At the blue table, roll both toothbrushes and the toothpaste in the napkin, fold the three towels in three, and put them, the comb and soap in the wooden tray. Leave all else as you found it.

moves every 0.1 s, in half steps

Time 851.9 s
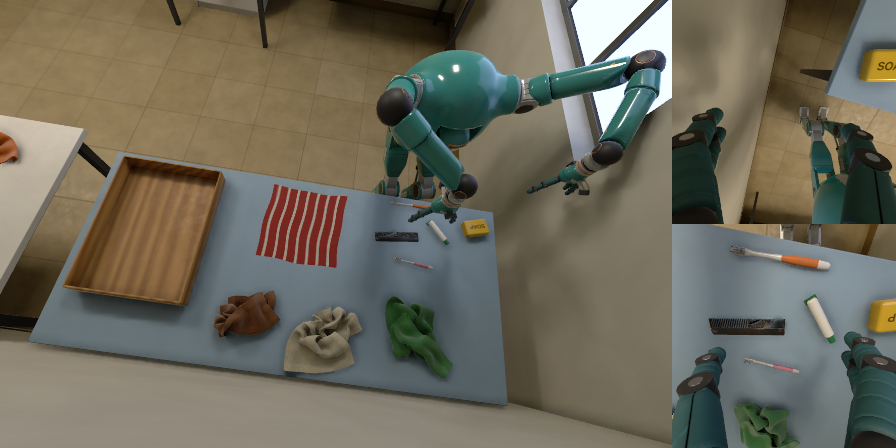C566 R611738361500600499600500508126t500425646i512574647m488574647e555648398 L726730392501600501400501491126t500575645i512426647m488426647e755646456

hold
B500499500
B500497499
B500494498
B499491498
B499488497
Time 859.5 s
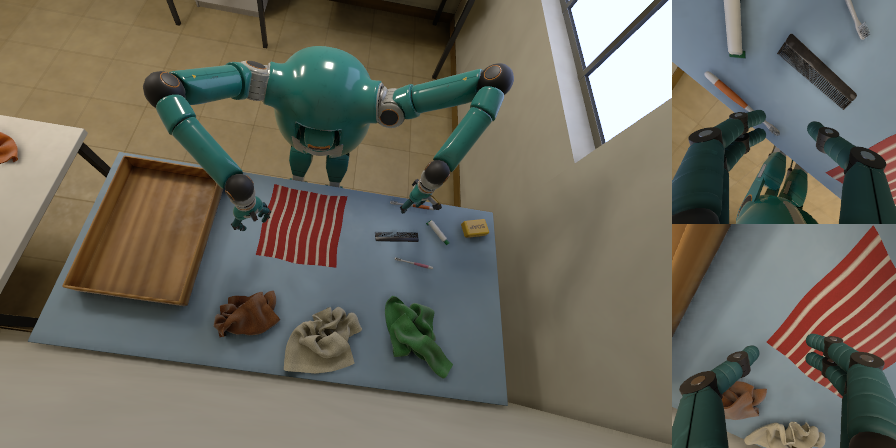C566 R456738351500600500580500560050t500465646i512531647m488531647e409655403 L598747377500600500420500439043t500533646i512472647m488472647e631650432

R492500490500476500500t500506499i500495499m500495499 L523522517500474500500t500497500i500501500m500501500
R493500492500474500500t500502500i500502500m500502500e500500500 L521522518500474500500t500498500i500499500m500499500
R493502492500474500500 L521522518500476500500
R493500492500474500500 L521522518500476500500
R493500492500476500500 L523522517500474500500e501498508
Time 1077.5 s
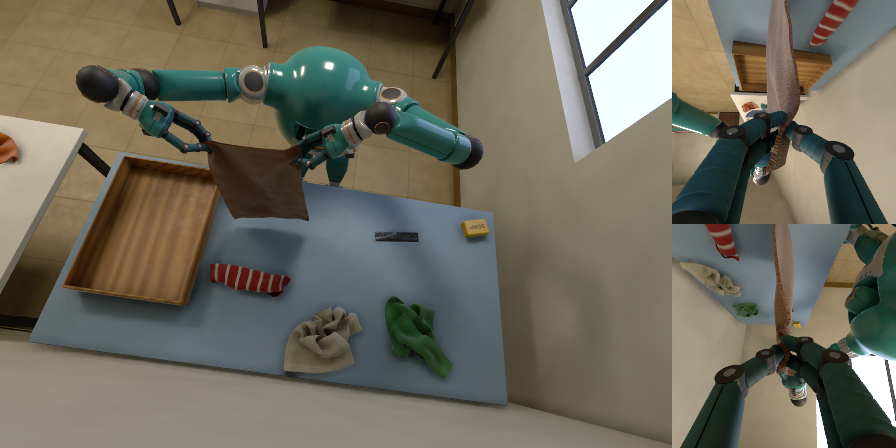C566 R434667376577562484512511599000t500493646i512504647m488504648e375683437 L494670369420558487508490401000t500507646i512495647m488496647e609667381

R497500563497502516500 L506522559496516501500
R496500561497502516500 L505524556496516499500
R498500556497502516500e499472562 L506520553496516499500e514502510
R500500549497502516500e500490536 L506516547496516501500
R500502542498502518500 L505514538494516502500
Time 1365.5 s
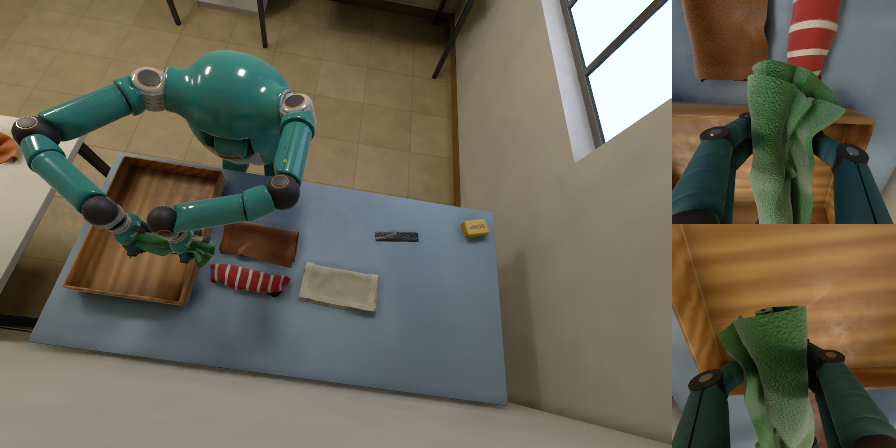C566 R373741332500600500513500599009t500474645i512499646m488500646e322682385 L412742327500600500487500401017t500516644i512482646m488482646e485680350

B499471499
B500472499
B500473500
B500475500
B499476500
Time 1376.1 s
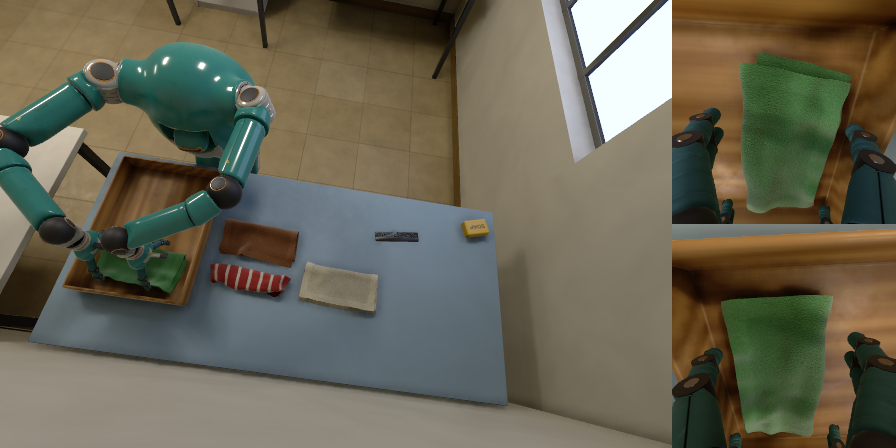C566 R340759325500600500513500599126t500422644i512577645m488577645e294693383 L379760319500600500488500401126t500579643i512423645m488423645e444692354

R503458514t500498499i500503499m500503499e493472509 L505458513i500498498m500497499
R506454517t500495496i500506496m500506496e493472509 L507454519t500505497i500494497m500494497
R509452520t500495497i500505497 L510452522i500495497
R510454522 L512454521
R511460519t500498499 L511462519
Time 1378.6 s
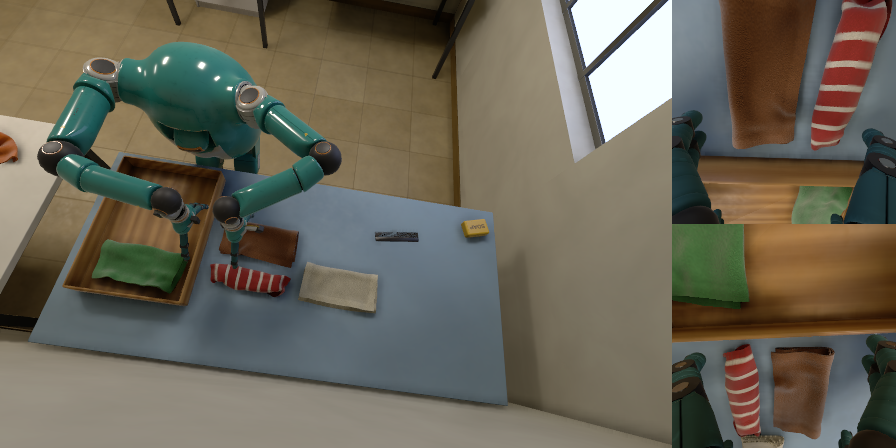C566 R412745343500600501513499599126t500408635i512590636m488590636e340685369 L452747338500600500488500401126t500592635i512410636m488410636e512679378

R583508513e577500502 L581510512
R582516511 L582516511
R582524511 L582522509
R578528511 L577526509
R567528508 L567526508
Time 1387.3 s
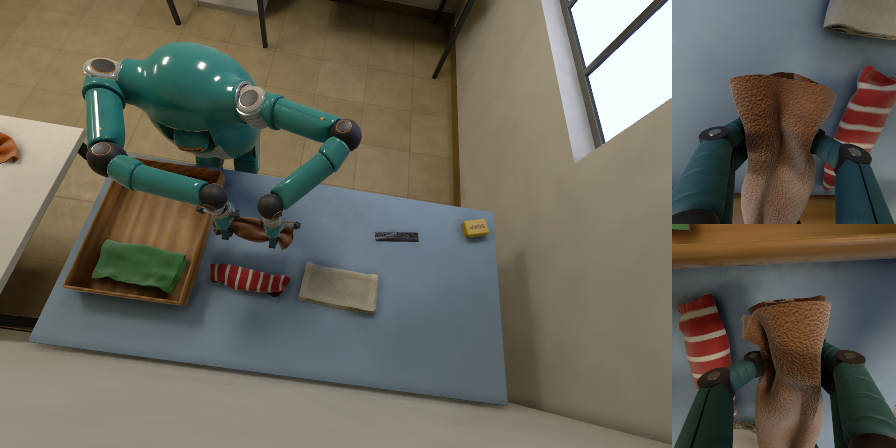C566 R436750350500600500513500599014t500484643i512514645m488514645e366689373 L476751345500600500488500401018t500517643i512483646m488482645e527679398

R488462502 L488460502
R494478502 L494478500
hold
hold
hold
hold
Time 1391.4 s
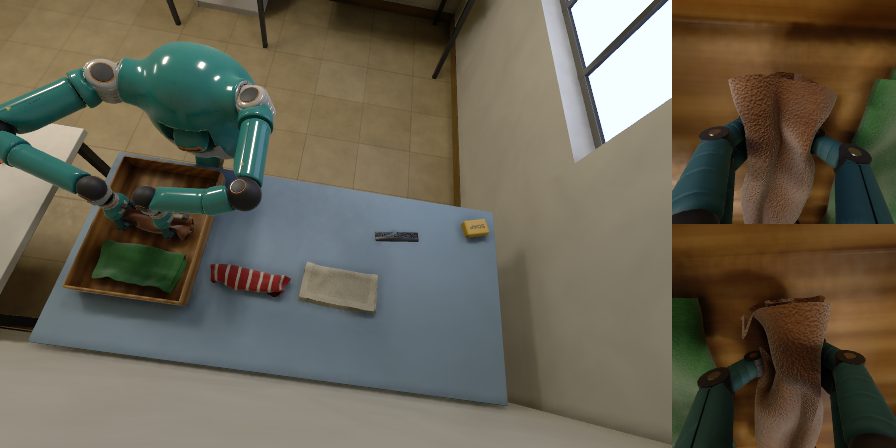C566 R346768361500600500513500599014t500484643i512514645m488514645e281693394 L385769355500600500488500401017t500517643i512483646m488482645e458692353

R500502500
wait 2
Rt500510496
Rt500502499i500500499m500501500 Lt500498499i500502499m500501499
Rt500486502i500516502m500516502 Lt500514502i500486501m500486501
Rt500475502i500526501m500526501 Lt500525502i500476501m500477501
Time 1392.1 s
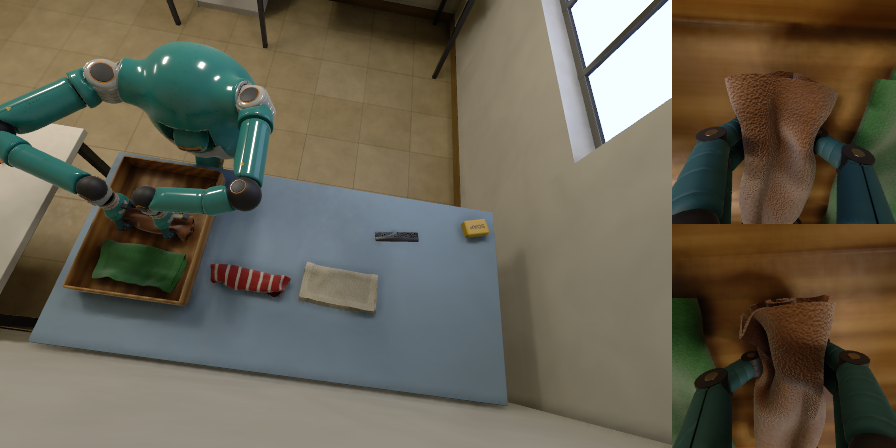C566 R346768361500600500513500599029t500477645i512522646m488522646e281694394 L385769355500600500488500401032t500525645i512476646m488475646e458692353

Rt500474501i500526500m500525500 Lt500525501i500476500m500477500
Ri500517500 Lt500518500m500484500
Rt500494500i500507500m500507500 L500500500t500507500i500494500m500493500
Ri500501500 Lt500501500m500499500
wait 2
Lt500495500i500504500m500504500
R500498500 Lt500492500i500507500m500506500
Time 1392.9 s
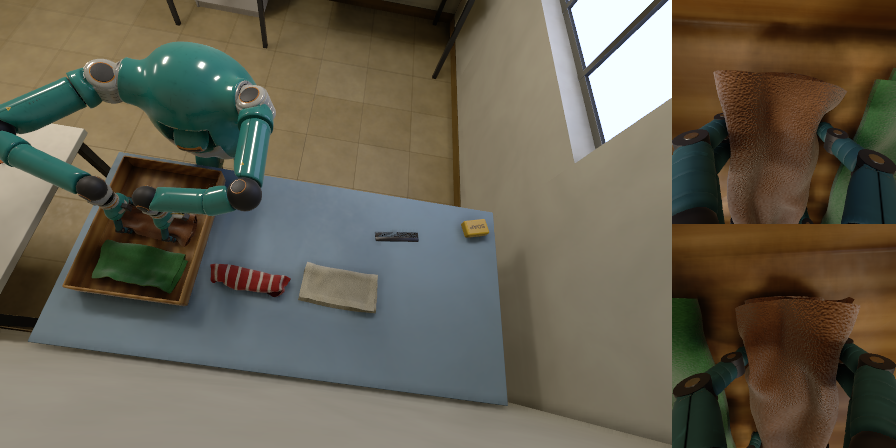C566 R346768361500600500513500599069t500456646i512542647m488543647e281693394 L385769355500600500488500401069t500544645i512457647m488457646e458692353

hold
L500498500t500495500m500505500
Lt500497500i500504500m500504500
hold
Lt500498500m500503500
Li500502500
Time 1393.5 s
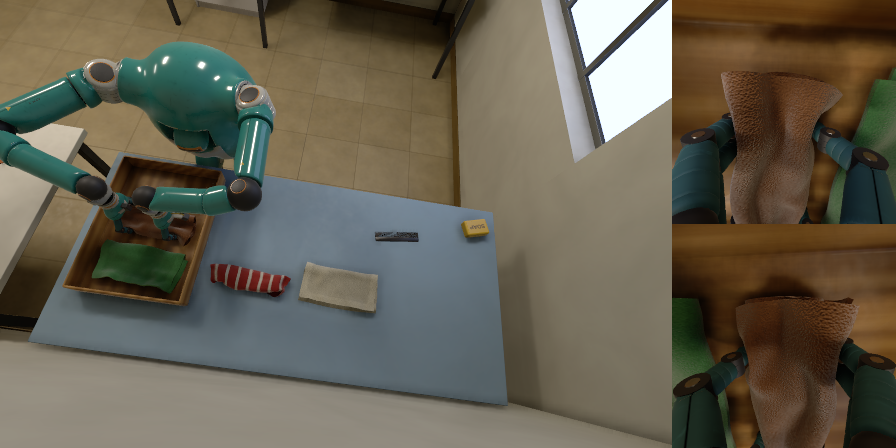C566 R346768361500600500513500599069t500456646i512542647m488543647e281693394 L385769355500600500488500401054t500536646i512465647m488464647e458692353

R500498500
L500498500m500502500
Lt500499500i500501500
hold
Li500501500
hold
R500498500 Lt500499500i500501500
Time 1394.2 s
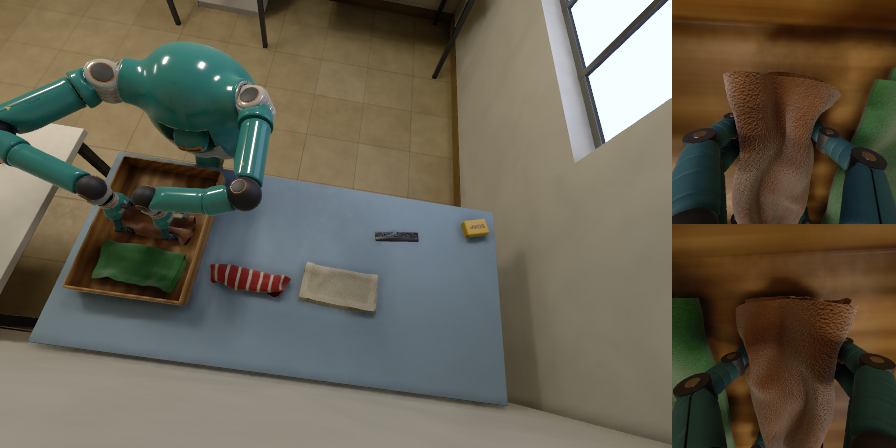C566 R346768361500600500513500599069t500456646i512542647m488543647e281693394 L385769355500600500488500401051t500535646i512467647m488467647e458692353

Lm500501500
Rt500496500i500504500m500504500 L500498500
Rt500487500i500513500m500512500 Lt500509502i500492502m500491502
R500498500t500479500i500521500m500520500 L500498500t500526503i500475502m500474503
Rt500475500i500521501m500521501 Lt500533500i500469500m500468500
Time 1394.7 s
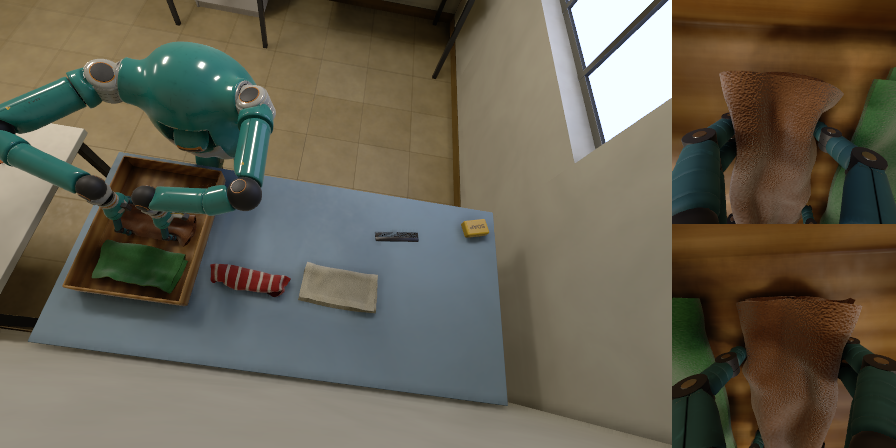C566 R346767361500600500513500599091t500445646i512553647m488553647e281693394 L385768355500600500488500401068t500544648i512458649m488458649e458692353

Ri500519500m500519500 Lt500529498i500470498m500473498
Lt500517497i500481497m500482497
Rt500497499i500505499m500505499 Lt500508498
Lm500496499
Rt500499500
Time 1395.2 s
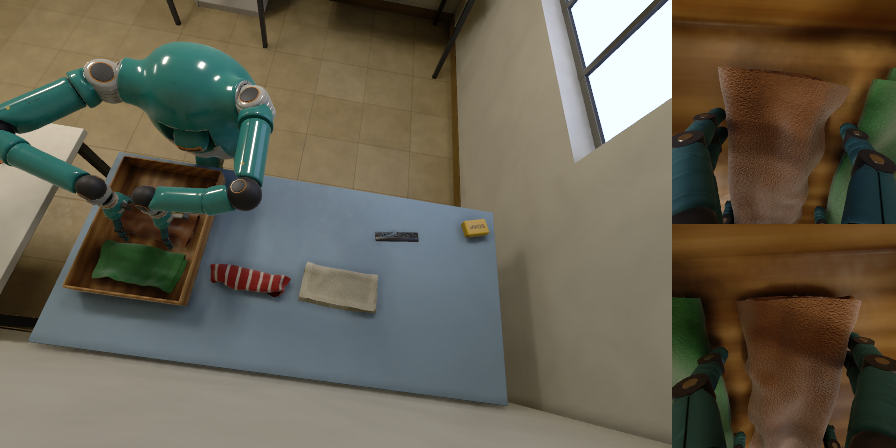C566 R346767361500600500513500599126t500428645i512572647m488572647e281693394 L385768355500600500488500401126t500573646i512428647m488428647e458692353

hold
hold
L500498500
R500498500
L500498500
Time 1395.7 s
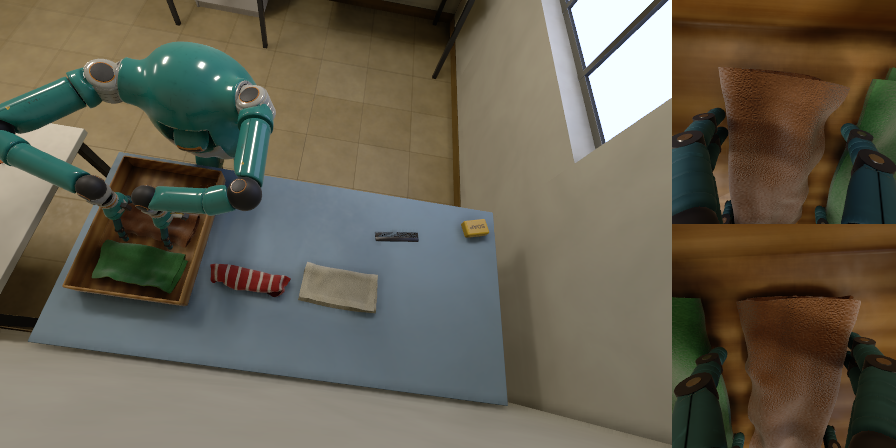C566 R346767360500600500513500599126t500427646i512572647m488572647e281693394 L385768355500600500488500401126t500573645i512428647m488428647e458692353

R500498500 L500498500
hold
R500498500 L501498502
L501498502
R500498500 L500498500
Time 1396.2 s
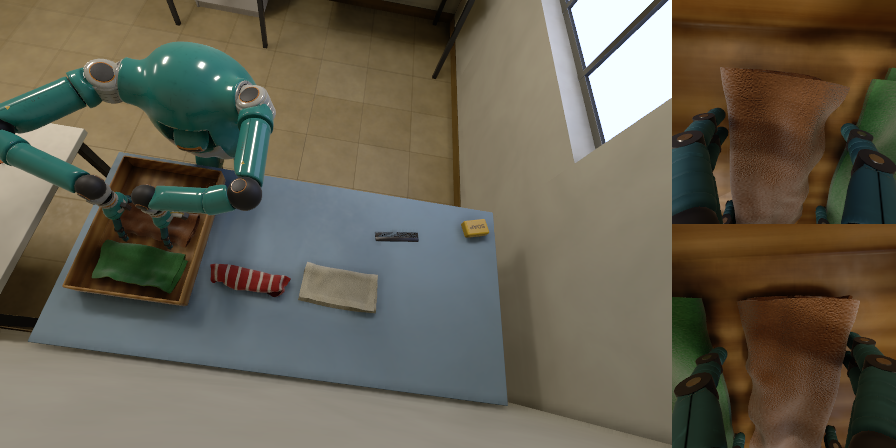C566 R346767361500600500513500599126t500427646i512572647m488572647e281693394 L385767355500600500488500401126t500573645i512428647m488428647e458691353

R498498501 L500498500
R498496501 L500498500
L500498500
L500498500
R501498502 L500498500
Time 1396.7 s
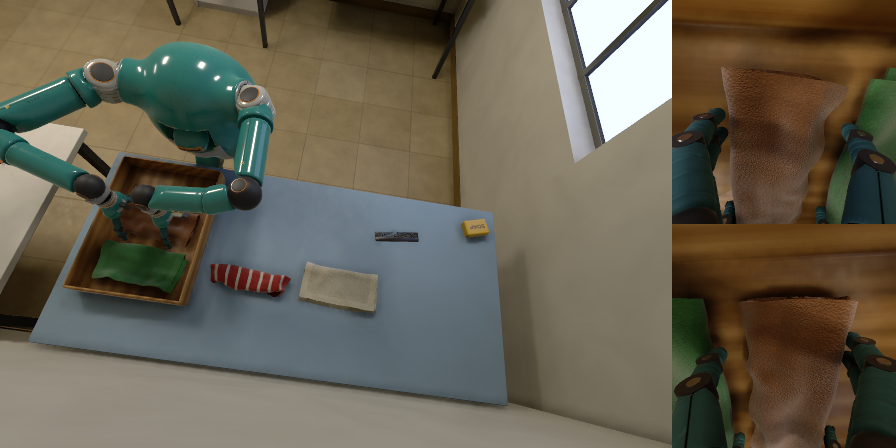C566 R345766361500600500513500599126t500427646i512572647m488572647e281692395 L385767355500600500488500401126t500573645i512428647m488428647e458691353

L500498500
R500498500 L500496500
hold
R500498500
R500498500 L500498500
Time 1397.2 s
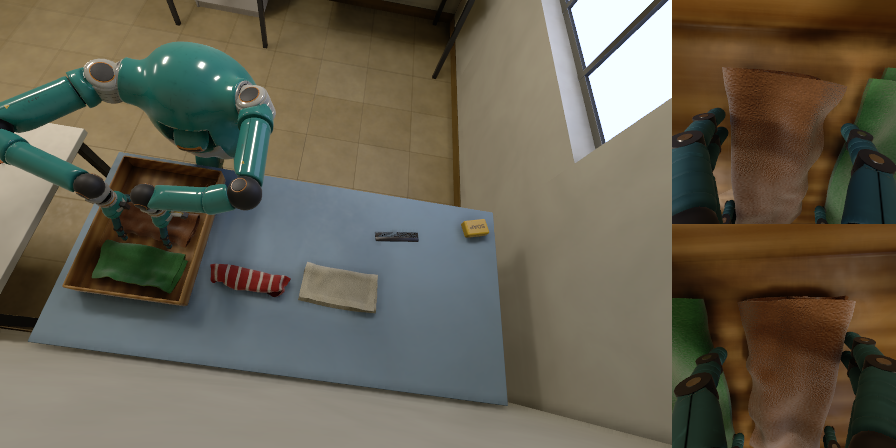C566 R346765361500600500513500599126t500427646i512572647m488572647e281692395 L385766355500600500488500401126t500573645i512428647m488428647e458691353

hold
hold
hold
R501494504t500496499i500504499m500504499 L501496504t500504499i500496499m500496499
R503490508 L500492506
R501486508 L500488506
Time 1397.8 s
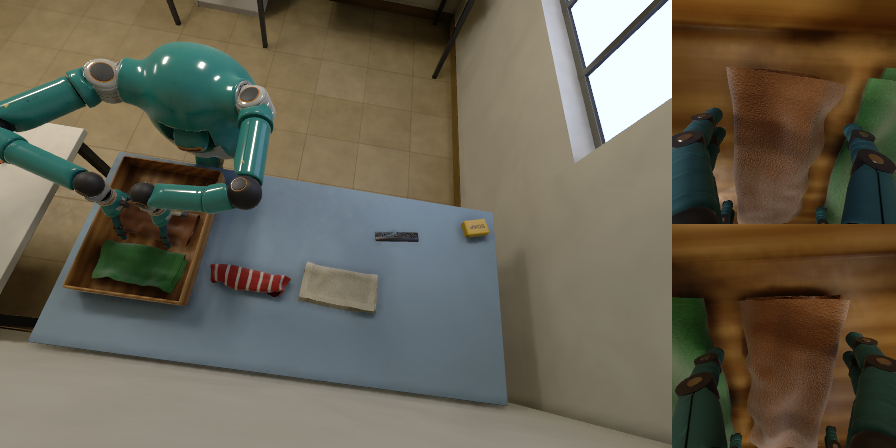C566 R346764362500600500513500599126t500423645i512575646m488575646e281691395 L385765356500600500488500401126t500577644i512425646m488425646e458690353

R500482506t500498499i500503499m500503499 L502482506t500502499i500498499m500497499
R503468501t500495497i500505497m500506497 L503468501t500505497i500494497m500494497
R504454499i500505497m500505497 L504456499
R505450496 L506450498
R510452492t500499499i500501499m500501499 L509452497t500500501i500500499m500500499
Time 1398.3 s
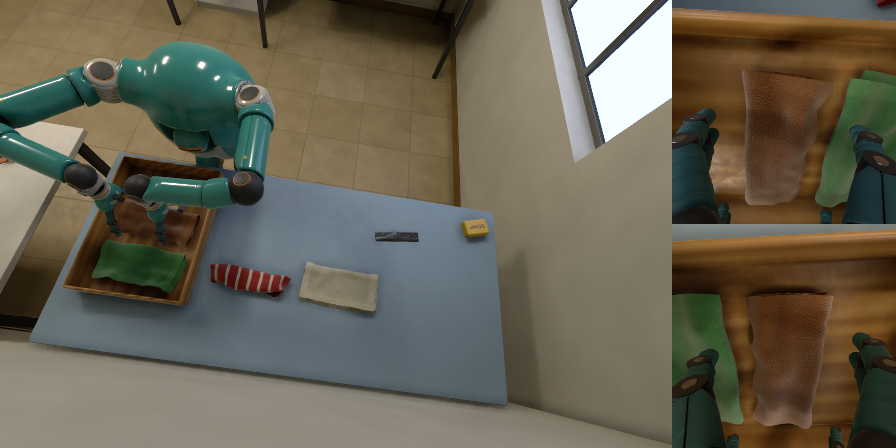C566 R347753362500600500513500599126t500418642i512580643m488580643e281687396 L386754356500600500488500401126t500582642i512419643m488419643e460685354

R522466484t500495496i500506496m500506496e522482479 L523464488t500506496i500494496m500494496
R539478473t500495496e534488465 L539478478e538482506
R558486460e552496450 L559488464e554486509
R574488453 L573488453
R584492449 L583492452
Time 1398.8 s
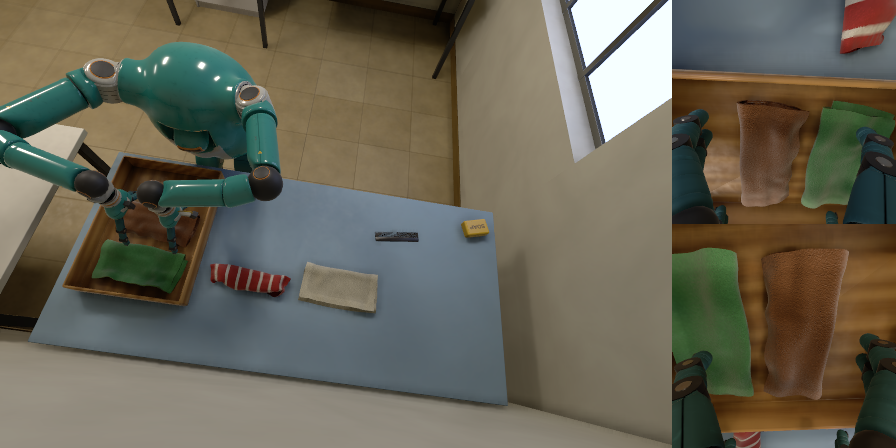C566 R362748352500600500513500599126t500413638i512586639m488586639e292685385 L401749347500600500488500401126t500587638i512414640m488414640e473681356

R584492449 L583492452
R571494456 L571494456
R554496466 L554496466
R529498481 L528498484
L509498495
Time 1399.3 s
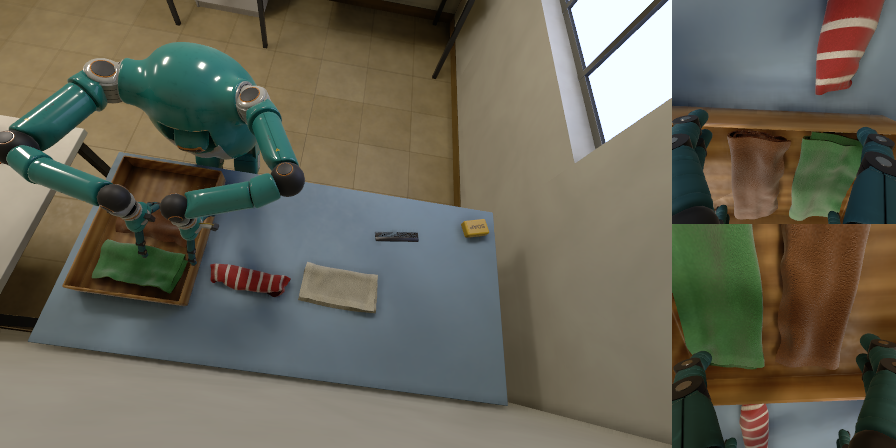C566 R377747344500600500513500599126t500413638i512586639m488586639e309686375 L416748339500600501488501401126t500588638i512414640m488414640e487681360

hold
hold
R466502506492500501500e466488518 L465502504492500501500
R433504513485500501500 L431506508484500502500
R411506519484500502500 L411506512482500502500
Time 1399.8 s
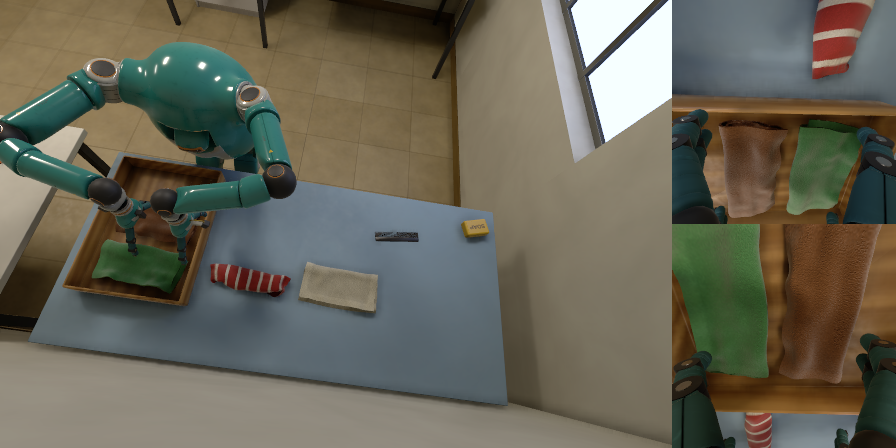C566 R367747345499600493513507599126t500413638i512586639m488586639e302684379 L406748339499600493488493401126t500588638i512414639m488414639e481681358

R405508519482500502500 L405508512482500502500e419494482
R417510517482500502500 L415510511482500502500
R431514514484500503500 L429514510482500504500
R448522510 L450522507
R464534506498500501500 L463532504
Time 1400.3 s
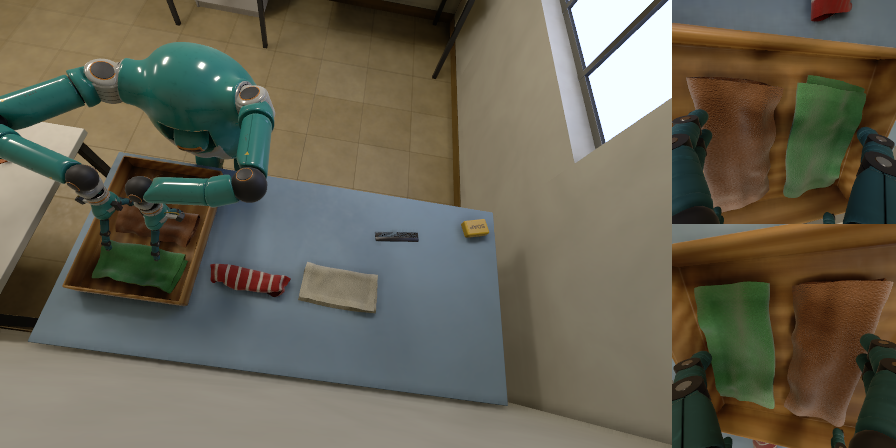C566 R347752348497598480512521597126t500413638i512586639m488586639e283685393 L387753341497598480488480403126t500588638i512414639m488414639e463681355

R476540504 L475540502500500500500
R484542503e492512507 L484540502
R492534501 L492532501
R497524499 L498526501
R500520500 L502520499
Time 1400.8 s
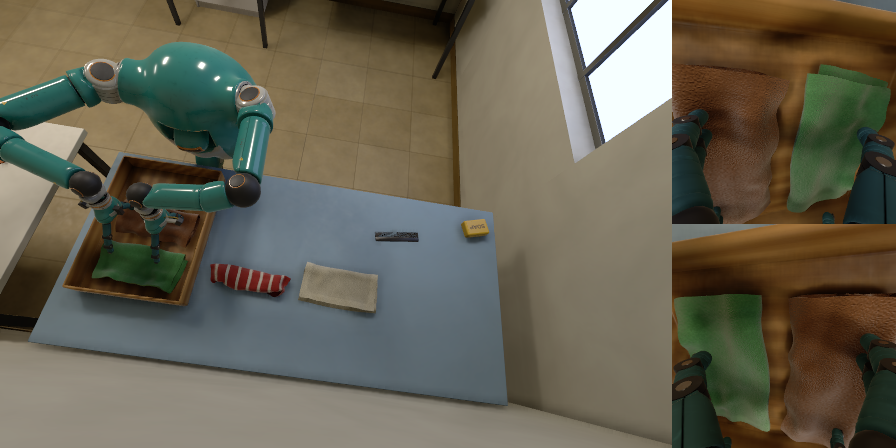C566 R344761349497598480512520597126t500413638i512586639m488586639e281689395 L383762342498598480488480403126t500588638i512414639m488414639e458687354

R500516500 L502516499
R500514500 L500514500
R500510500 L500512500
R500506500
hold
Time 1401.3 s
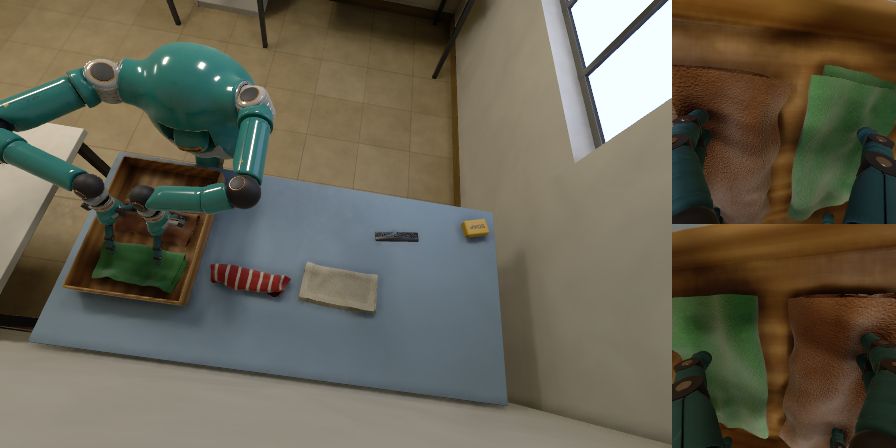C566 R344764349497598480512520597126t500413638i512586639m488586639e281691394 L384765342497598480488480403126t500588638i512414639m488414639e458689353

hold
R501500504m500499500 L499500504
R501500508 L501500508
R501500510 L501500510
R501500510 L501498508
R501500508 L501498508
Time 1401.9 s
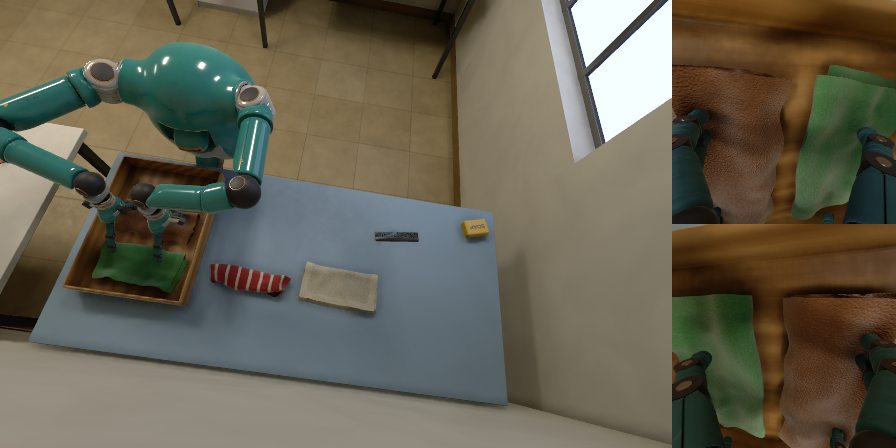C566 R344764351497598480512520597126t500413638i512586639m488585639e281690395 L384765343497598480488480403126t500588638i512414639m488414639e458689353

R501500508 L501500508
R501500508 L501500508
R501500508 L501500510
R501500510 L503500509
R501500510 L503500508
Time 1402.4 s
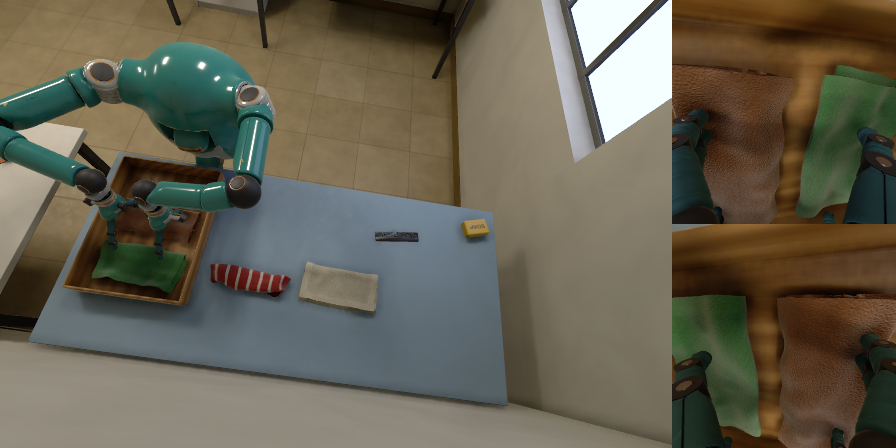C566 R345764353497598480512521597126t500413638i512586639m488585639e280690396 L384764346497598480488479403126t500588638i512414639m488414639e458689353

hold
hold
hold
R501500496 L499500496
R499500492 L497500492
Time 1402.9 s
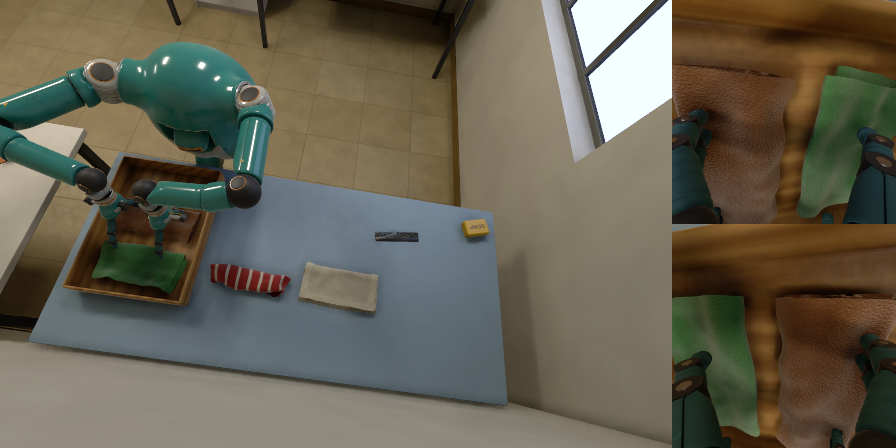C566 R345764353497598480512520597126t500413638i512586639m488585639e280690396 L384764346497598480488479403126t500588638i512414639m488414639e458689353

R498500488 L499500490
R498500488 L499500490
R499500490 L499500490
R499500490 L499500490
R499500490 L499500490
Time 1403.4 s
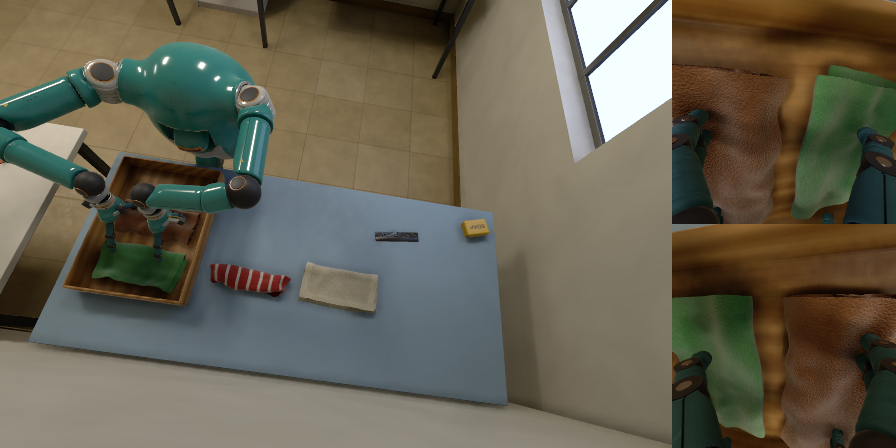C566 R344764350497598480512520597126t500413638i512586639m488586639e281691395 L384764343497598480488480403126t500588638i512414639m488414639e458689353

R499500490 L497500491
R499500490 L497500491
R499500490 L499500490
R500500494 L500500494
hold
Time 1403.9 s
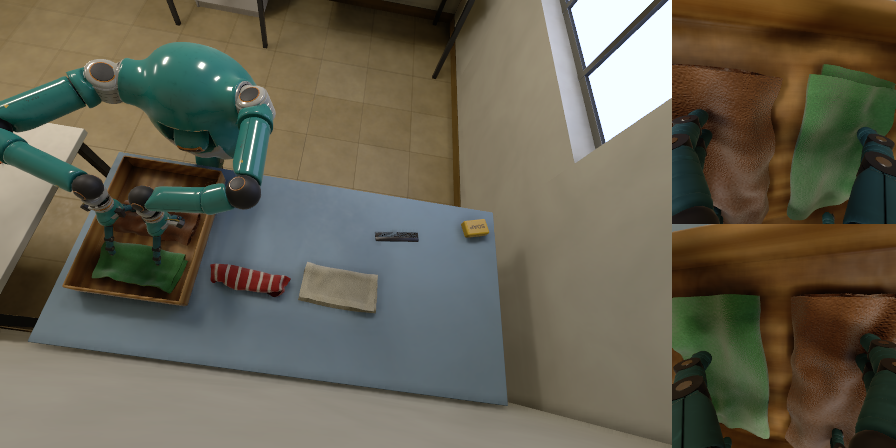C566 R344763348497598480512520597126t500413638i512586639m488586639e281691394 L383765341497598480488480403126t500588638i512414639m488414639e458689353

hold
R500498500t500499500i500499501m500501500 L500498500t500499501i500502501m500502501
R499490498 L499488498t500498501i500503501m500503501
R499480498t500505503i500495503m500497502 L499478498t500493503i500507503m500507503
R499472496t500502501i500498501m500499500 L499474496t500497502i500502501m500502501
R500470494t500507503i500495502m500496502 L500472494t500494503i500504502m500504502e499478503
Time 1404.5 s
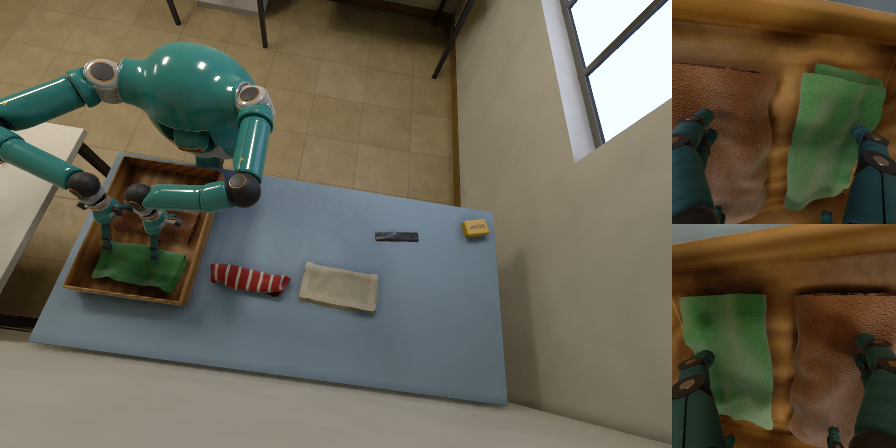C566 R344759347497598479512521597126t500415639i512583641m488585640e281689395 L383760340497598480488480403126t500583640i512418641m488418641e458687354

R495470480508500499500t500502502i500497502m500498502 L500470483508500499500t500497503i500503503m500503503
R493472468514500497500t500509506i500489506m500491507 L501470472515500499500t500491505i500509505m500509505
R490476455516500497500t500508505m500490506 L501476461516500498500t500491504i500509504m500509504
R488480447518500498500t500511504i500489504m500487505e529492473 L500482451518500496500t500490503i500511503m500511503
R486488443520500497500t500509501i500490501m500485502 L498488446520500495500i500511501m500511501
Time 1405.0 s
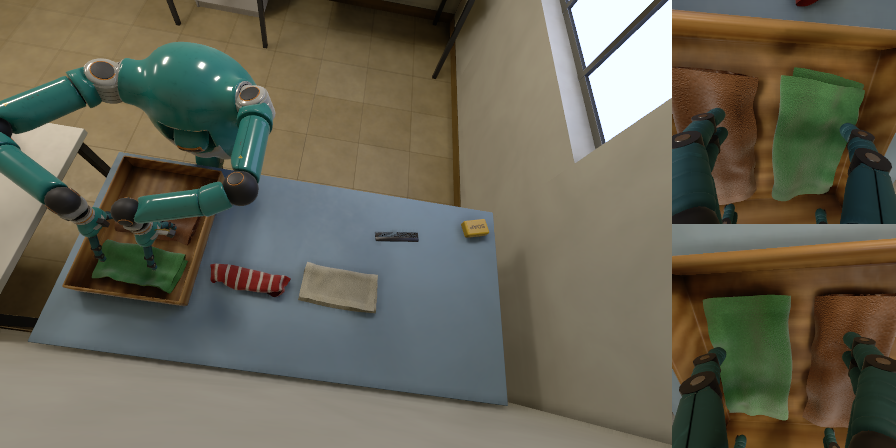C566 R341752337500600494513506599126t500427646i512571647m488572647e286687391 L384753330500600494488494401124t500571646i512430646m488430646e456685354

R486494443522500496500i500488500 L497494444522500496500t500496500i500513500m500513500
R488500447523500498500i500489500m500489500 L498498446522500496500t500496500i500512500m500512500
R490498455519500500500t500505500i500489500m500489500 L496496453518500498500t500491500i500512500m500512500
R493498475510500499500t500510500i500489500m500489500 L497498473510500499500t500491500i500512500m500512500
Rt500510500i500490500m500489500 L499500492t500491499i500505500m500505500
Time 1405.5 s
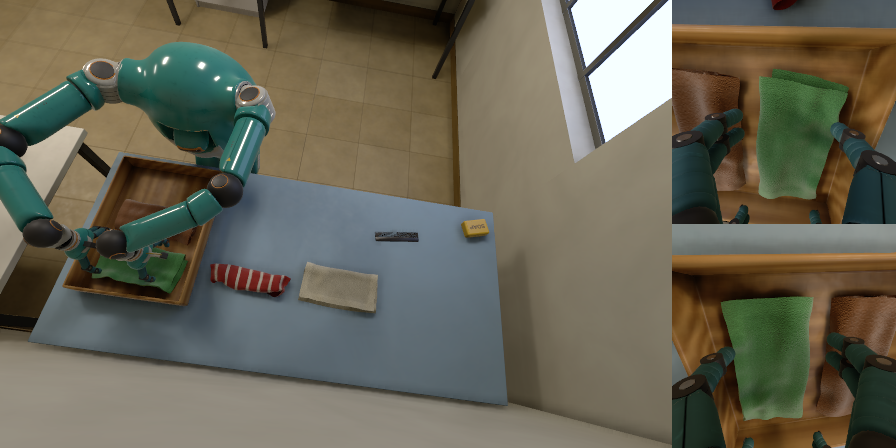C566 R339751326502599511512489599099t500438646i512553647m488554647e296689382 L383753320501599511488511401094t500560646i512449647m488449647e445689354

Rt500509500i500496500m500496500 Lt500492499i500505500m500505500
R500500500t500508500i500496500m500496500 Lt500492500
Rt500508500 Lt500497500i500502500m500502500
Rt500499500 Lt500498501i500505500m500506500
Rt500504501i500493500m500493500 Lt500492501i500509500m500509500
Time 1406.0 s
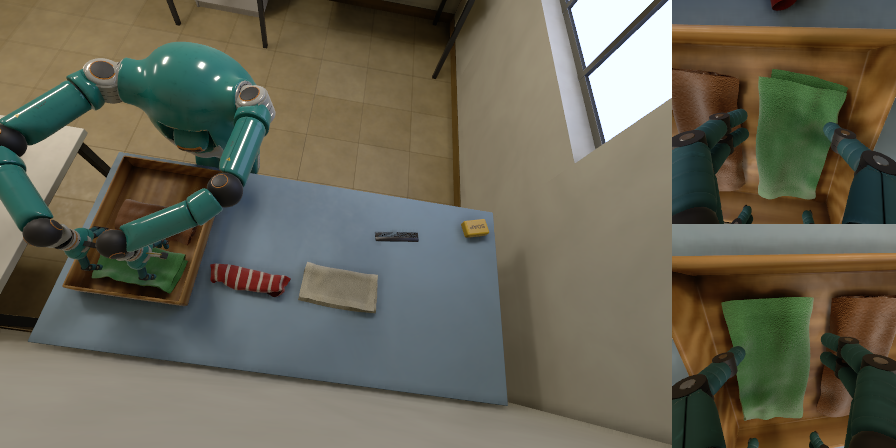C566 R339751326502599510512490599085t500446646i512548647m488549647e296689382 L383753320502599510488510401082t500553646i512453647m488454647e445689354

R500500500t500503500i500499500m500499500 Lt500498500i500501500m500501500
R501500504t500506500i500497500m500497500 L501500504t500498499i500501500m500501500
R504502530498500501500t500504499i500498500m500497500 L504502528498500501500t500497499m500498500
R507504563494500502500t500504500 L509504561494500502500t500499500
R512504587492500501500t500503500e448486544 L512504583492500501500t500496500i500503500m500503500
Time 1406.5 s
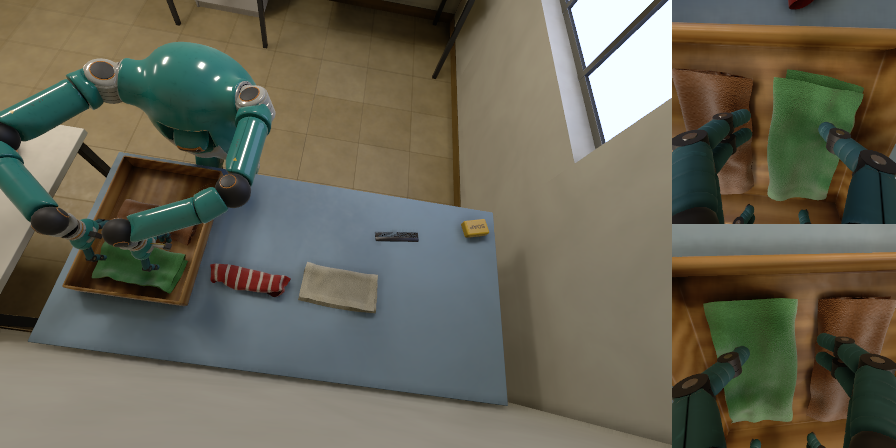C566 R340752335501600507512493599074t500453646i512544647m488544647e291689385 L384753329501600507488507401075t500548646i512456647m488456647e451688354

R514504599494500500500t500499500m500500499e449482548 L514506593494500500500t500498500i500499500m500499500
R512504595494500500500t500504500i500495500m500496500e460486542 L512508589494500502500t500496500i500503500m500503500
R511508585494500500500t500501500i500499500m500499500e466492537 L512510581494500502500t500499500i500499500m500499500
R511520573t500504500i500497500m500497500e479500524 L509518569
R509530561t500501500i500502500m500502500 L508528559499500498500
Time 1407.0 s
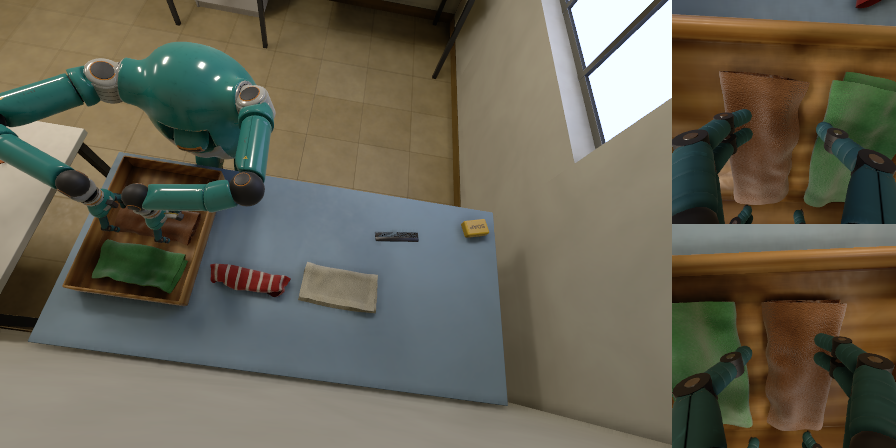C566 R343755359500600501512499599068t500456646i512541647m488541647e281686396 L387756351500600501488501401071t500545646i512457647m488456647e460686354

R505536545 L507538544
R505538532m500502500 L504538530
R502532518 L502532516
R500524506 L500524506
R500518500 L501518502
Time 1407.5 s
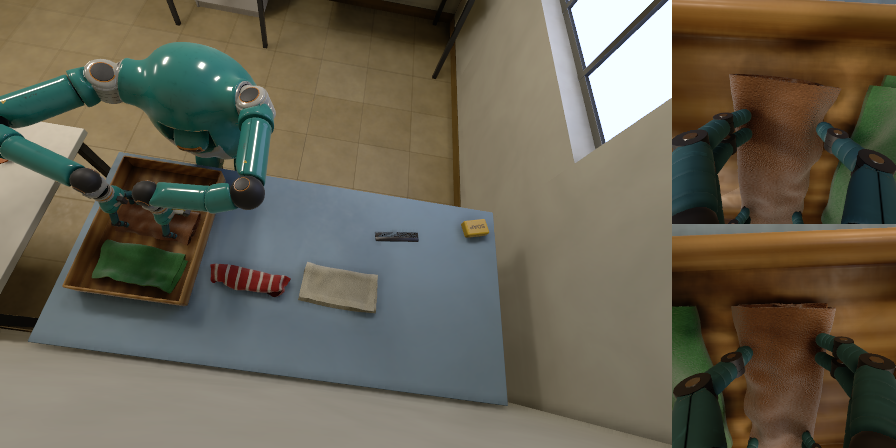C566 R344764365500600501512499599070t500456646i512543647m488543647e279690397 L387765357501600501488501401072t500545646i512456647m488456647e460690353

R500518500 L500516500
R500514500 L499514498
R502512499 L499514498
R501510497 L500512500
R500508500 L500508500
